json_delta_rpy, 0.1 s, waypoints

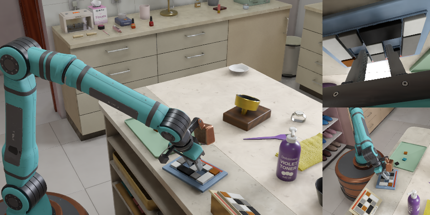R 458 -567 32, 44 1 -90, -2 100 0, 35. Camera -371 -1311 849, 60 65 -47, 73 -69 -3

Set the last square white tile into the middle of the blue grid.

{"arm": {"position": {"x": 0.2, "y": 0.4, "z": 3.3}, "rotation": {"roll": -0.3, "pitch": 0.0, "yaw": -0.2}}}
